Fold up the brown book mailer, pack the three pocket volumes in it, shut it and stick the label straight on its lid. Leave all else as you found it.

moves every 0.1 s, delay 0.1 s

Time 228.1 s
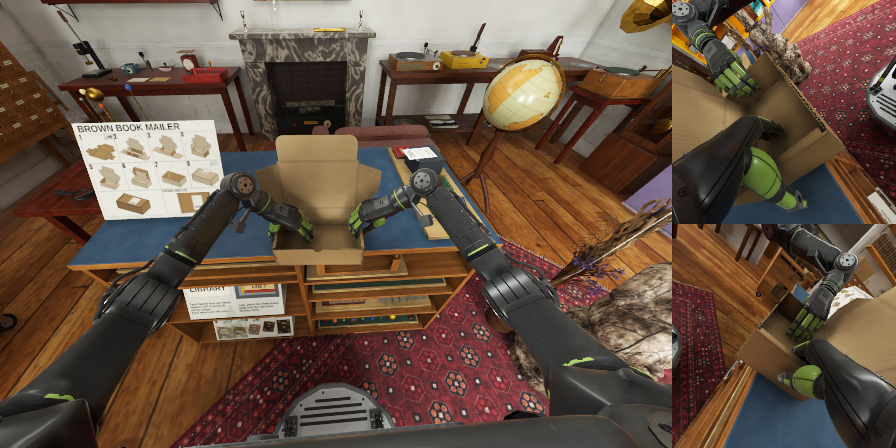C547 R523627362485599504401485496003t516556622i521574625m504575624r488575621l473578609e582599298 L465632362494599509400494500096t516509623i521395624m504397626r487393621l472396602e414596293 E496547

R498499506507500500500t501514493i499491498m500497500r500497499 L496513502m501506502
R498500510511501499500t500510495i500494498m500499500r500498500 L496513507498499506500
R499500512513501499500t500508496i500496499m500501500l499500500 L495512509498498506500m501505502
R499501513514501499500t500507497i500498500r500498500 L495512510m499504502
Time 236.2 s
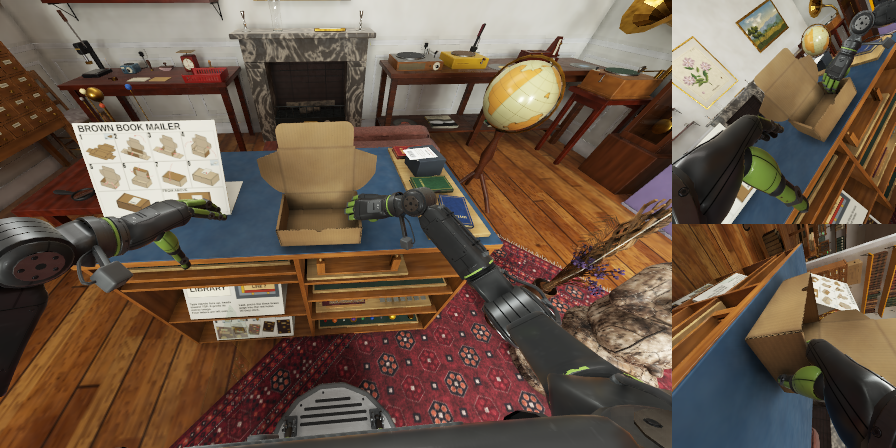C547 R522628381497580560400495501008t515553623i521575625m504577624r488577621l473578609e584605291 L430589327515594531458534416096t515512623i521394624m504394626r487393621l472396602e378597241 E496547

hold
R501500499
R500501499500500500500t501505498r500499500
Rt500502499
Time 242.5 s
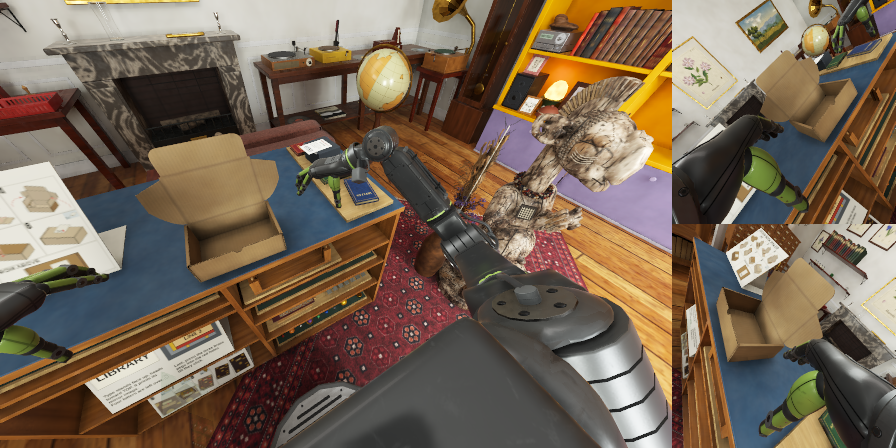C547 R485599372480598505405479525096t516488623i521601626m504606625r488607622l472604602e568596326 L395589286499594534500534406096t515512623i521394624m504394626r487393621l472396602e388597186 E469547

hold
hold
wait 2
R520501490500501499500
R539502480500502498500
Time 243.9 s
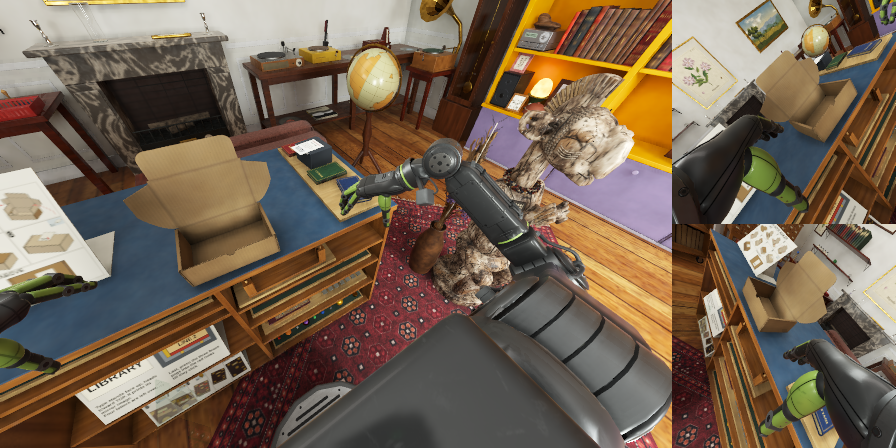C547 R523600352488599503405488530096t516488623i521601626m504606625r488607622l472604602e600595300 L394589285499594534501534406096t515512623i521394624m504394626r487393621l472396602e388597185 E469547

R547503477499501496500e508513467
R546503477498502495500e505512469
R546503476498502496500
R546503476498502496500e508503467
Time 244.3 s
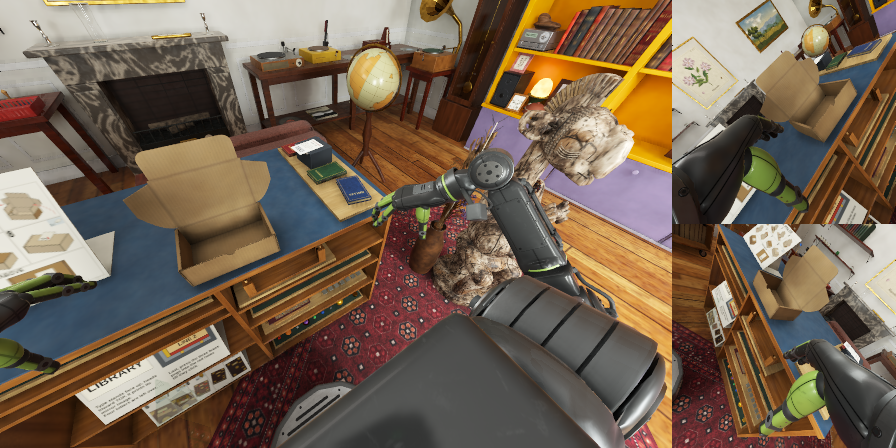C547 R542600342493600503406493532096t516488623i521601626m504606625r488607622l472604602e602602285 L394589285499594534501534406096t515512623i521394624m504394626r487393621l472396602e388597185 E469547

R546504476498501496500e517490463
R544503478498501496500e517486465
R528502486e509492479
hold
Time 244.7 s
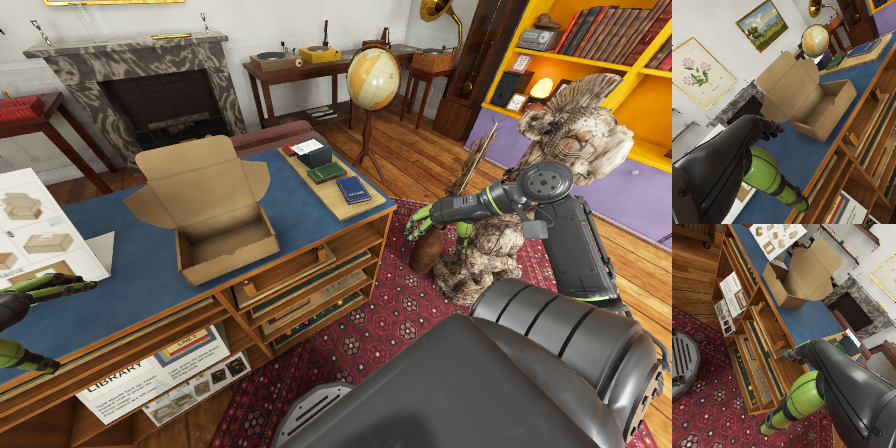C547 R561601333497600501406497534096t516488623i521601626m504606625r488607622l472604602e607599271 L394589285499594534501534406096t515512623i521394624m504394626r487393621l472396602e387597185 E469547

hold
hold
hold
hold
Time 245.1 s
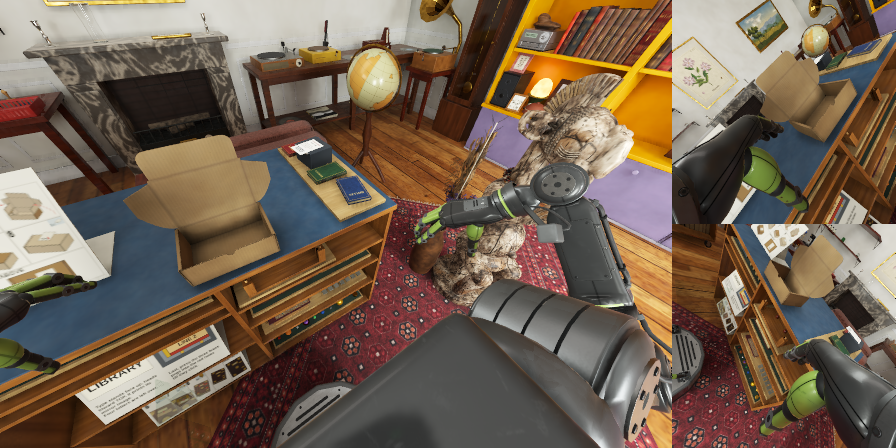C547 R562601332498600500406498534096t516488623i521601626m504606625r488607622l472604602e607599271 L394589285499594534501534406096t515512623i521394624m504394626r487393621l472396602e388597185 E469547

R500501501
hold
R499502501
hold
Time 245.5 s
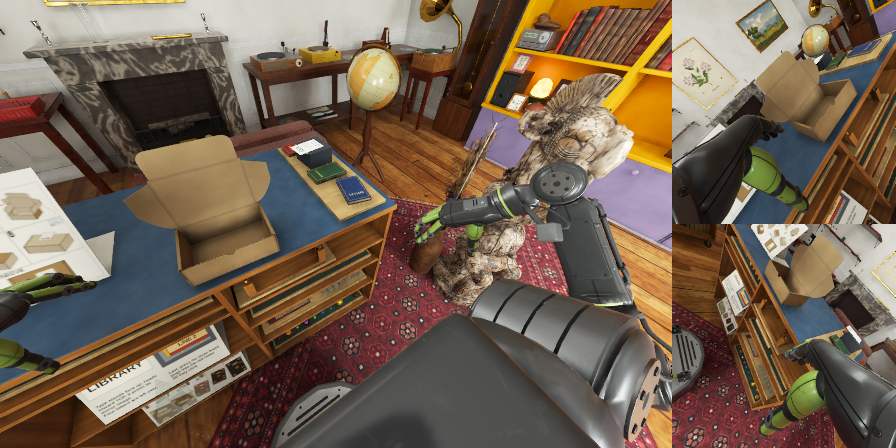C547 R562601333498600500406498534096t516488623i521601626m504606625r488607622l472604602e607599271 L394589285499594534501534406096t515512623i521394624m504394626r487393621l472396602e387597185 E469547

hold
B500499501
B502495507
B505486518
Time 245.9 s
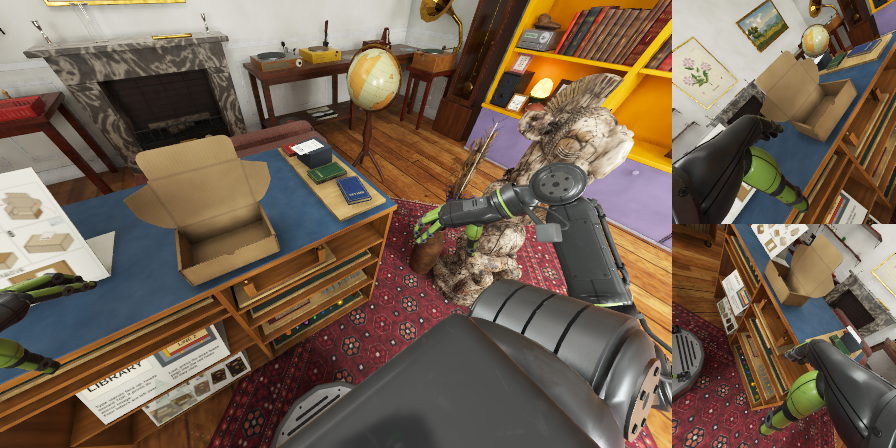C547 R562601333498600500406498534096t516488623i521601626m504606625r488607622l472604602e607599272 L394589285499594534501534406096t515512623i521394624m504394626r487393621l472396602e388597186 E469547

B508475530
B512465542
B515456553
B518449563
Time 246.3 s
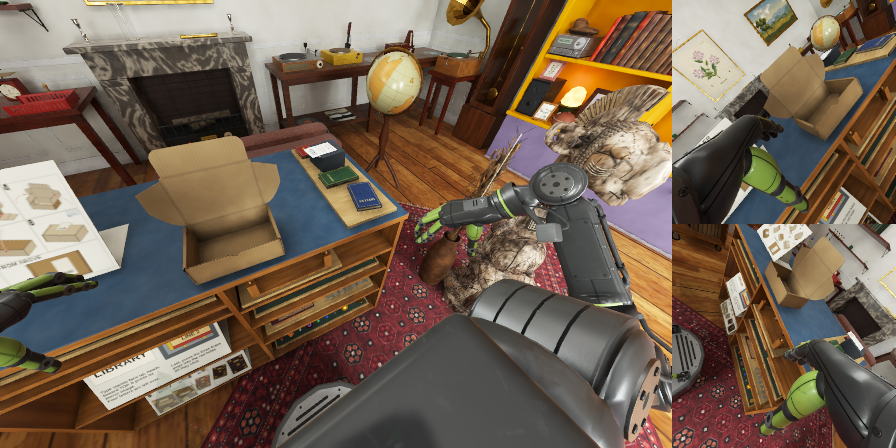C546 R562601333498600500406498534096t516488623i521601626m504606625r488607622l472604602e607599272 L395589285499594534501534406096t515512623i521394624m504394626r487393621l472396602e388597186 E469547

B521444569
R499501501 B523441573
B523440576
B523440576
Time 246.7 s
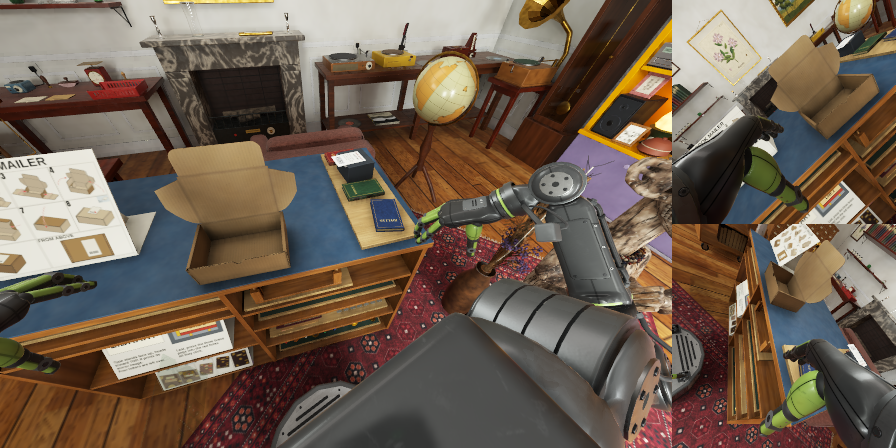C547 R561601333498600500406498534096t516488623i521601626m504606625r488607622l472604602e607599272 L394589285499594534501534406096t515512623i521394624m504394626r487393621l472396602e387597185 E469547

B522442573
B520446567
B518451561
B515458552
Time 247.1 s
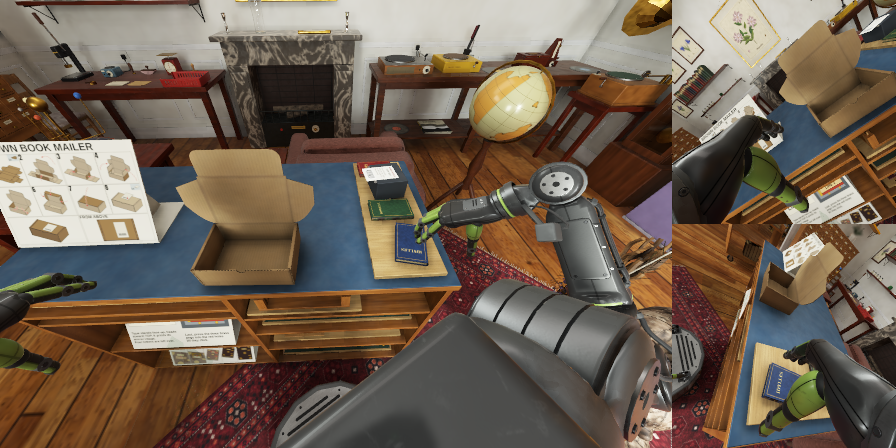C547 R561602333498600500406498534096t516488623i521601626m504606625r488607622l472604602e606599271 L394589285499594534501534406096t515512623i521394624m504394626r487393621l472396602e387597184 E469547

B512467541
B508477529
B504486516
hold
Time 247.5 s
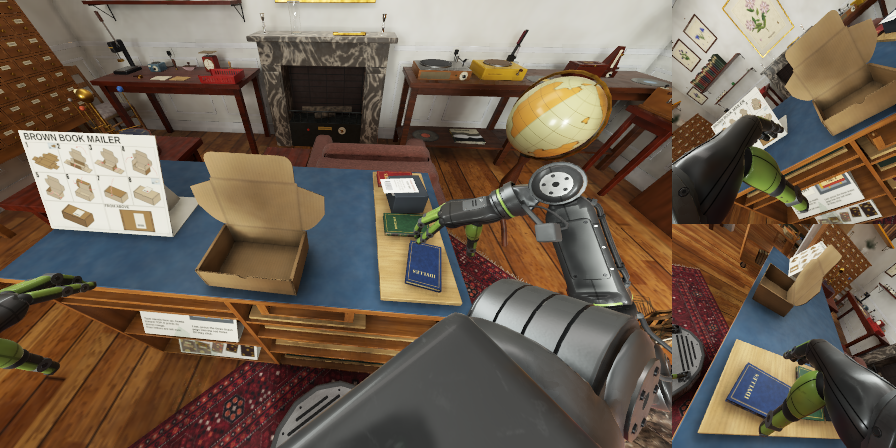C546 R561601333498600500406498534096t516488623i521601626m504606625r488607622l472604602e607599273 L394589285499594534501534406096t515512623i521394624m504394626r487393621l472396602e388597186 E469547

hold
hold
hold
hold
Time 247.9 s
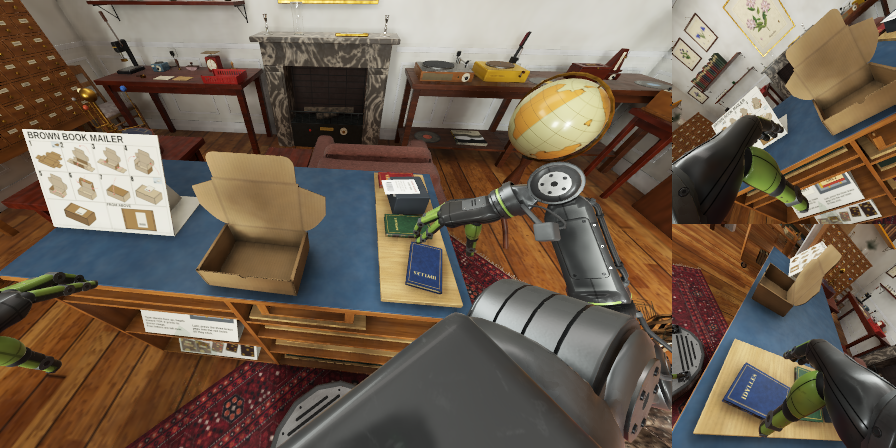C546 R562601334498600500406498534096t516488623i521601626m504606625r488607622l472604602e607599273 L394589286499594534501534406096t515512623i521394624m504394626r487393621l472396602e388597187 E469547

R498521508500498500500
R495538512500497500500
R496543510
R499539505
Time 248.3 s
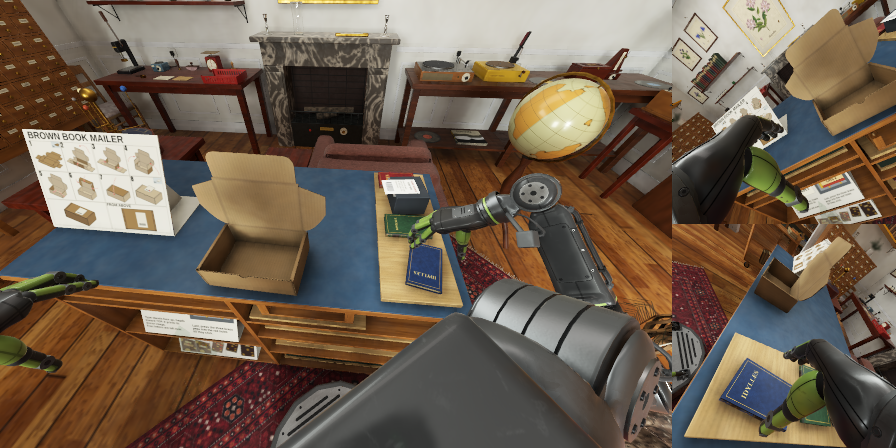C546 R560613337498600500405498531096t516488623i521601626m504606625r488607622l472604602e605602271 L394589286499594534501534406096t515512623i521394624m504394626r487393621l472396602e388597187 E469547

R500536502
R500532501
R500524501
R500516502
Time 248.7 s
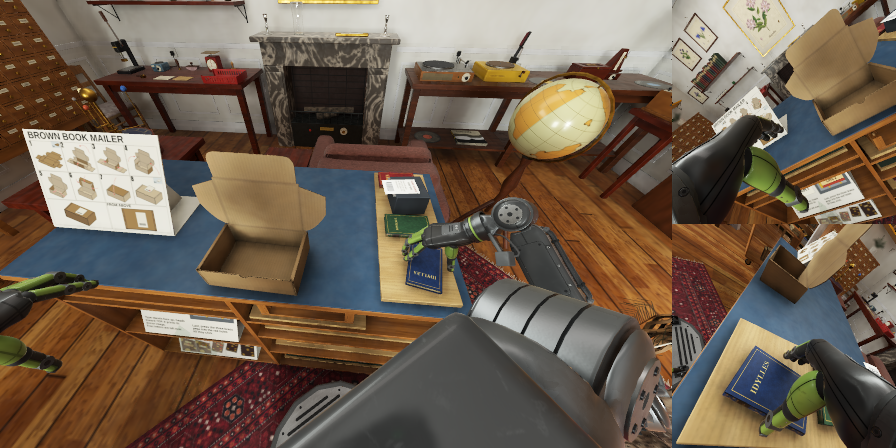C546 R560626337498600500405498531096t516488623i521601626m504606625r488607622l472604602e602606266 L394589286499594534501534406096t515512623i521394624m504394626r487393621l472396602e388597187 E469547

R500512502
R500511501
R501508501
hold
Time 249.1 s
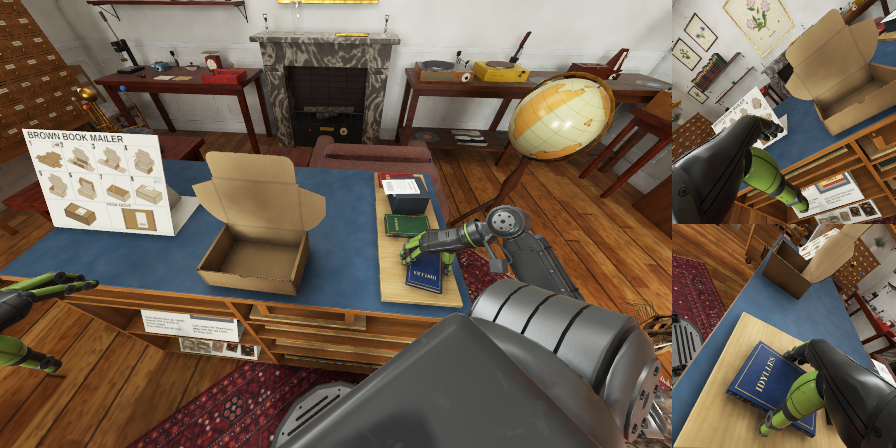C546 R560630337498600500405498531096t516488623i521601626m504606625r488607622l472604602e601606265 L394589286499594534501534406096t515512623i521394624m504394626r487393621l472396602e388597187 E469547

hold
Rt499500500i500506498
Rt499505501i500499499m500495500r500495500l500496502
Ri500497500
R500501502m500495500r500495500l500496502
